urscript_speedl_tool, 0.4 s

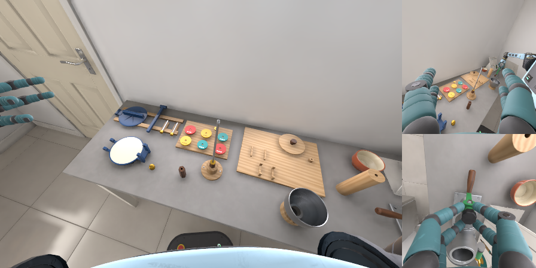R 728 455 91, 4 100 0, 11 0 99, 13, tips 18 -15 131, 19 14 131, -19 14 131, -19 -14 131. L -370 212 262, 91 7 40, 40 -26 -88, 112, tips 19 66 131, 19 -66 131, -19 -66 131, -19 66 131. Base. Camera 1443, 0 79 61, 100 0 0

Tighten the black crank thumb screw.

speedl(in_tool([0.001, 0.002, 0.002, -0.01, 0.00, -2.00]), a=5) # right
rq_move(219) # right
set_thumb([0.000, 0.000, 0.000]) # right
set_index([0.000, 0.000, 0.000]) # right
set_middle([0.000, 0.000, 0.000]) # right
set_ring([0.000, 0.003, 0.000]) # right
speedl(in_tool([0.000, 0.000, 0.000, 0.00, 0.00, 0.00]), a=5) # left
rq_move(0) # left
set_thumb([0.000, 0.000, 0.000]) # left
set_index([0.000, 0.000, 0.000]) # left
set_middle([0.000, 0.000, 0.000]) # left
set_ring([0.000, 0.000, 0.000]) # left
set_base([0.000, 0.000, 0.000])
